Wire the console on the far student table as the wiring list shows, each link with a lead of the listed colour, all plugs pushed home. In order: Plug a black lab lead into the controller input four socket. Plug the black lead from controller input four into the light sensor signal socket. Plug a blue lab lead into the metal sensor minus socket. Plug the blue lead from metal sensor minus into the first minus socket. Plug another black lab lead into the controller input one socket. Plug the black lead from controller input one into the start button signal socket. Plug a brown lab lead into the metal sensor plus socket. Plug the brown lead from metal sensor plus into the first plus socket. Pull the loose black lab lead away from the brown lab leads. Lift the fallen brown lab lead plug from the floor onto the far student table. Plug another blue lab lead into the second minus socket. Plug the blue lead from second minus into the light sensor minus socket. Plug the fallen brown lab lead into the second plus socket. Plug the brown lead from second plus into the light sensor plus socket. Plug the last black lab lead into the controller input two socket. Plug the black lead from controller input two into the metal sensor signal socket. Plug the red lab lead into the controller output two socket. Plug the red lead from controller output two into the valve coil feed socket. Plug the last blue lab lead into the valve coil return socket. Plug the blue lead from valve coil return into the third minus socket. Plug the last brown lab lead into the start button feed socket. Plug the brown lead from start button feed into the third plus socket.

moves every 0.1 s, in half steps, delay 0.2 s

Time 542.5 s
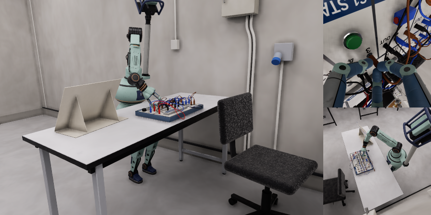C514 R496591648569572506571430510007t500483647i507505643m493505643e454472688

R498518499
R498520499i491494494m509493494
R500522500i491493494
R500520500i491494494m510494494
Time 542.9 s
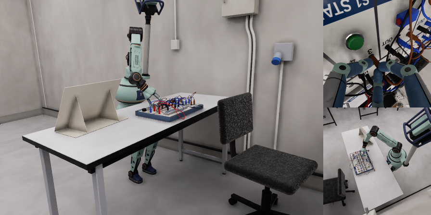C514 R496592647567574506573432510009t500483647i507507643m492506643e455472688

hold
hold
hold
R504506502i507500504m492501504
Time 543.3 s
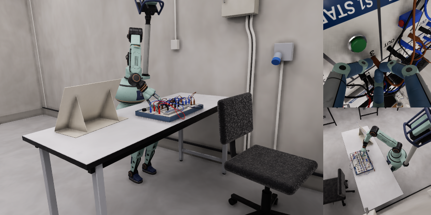C514 R496593647568573506573432511011t500483647i508509643m493509643e454473688

R504496502i509500504m490501504
R504492502i511501505m489501505
R502488501i505501502m493501502
R500490500i501500500m499500500
R499492497i498500499m502500499
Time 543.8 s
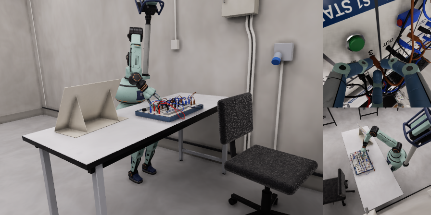C514 R496593647567574506573433510017t500483647i513508646m487508646e455472688

R495488497
R489480499
R479470498
R472458497501500503500
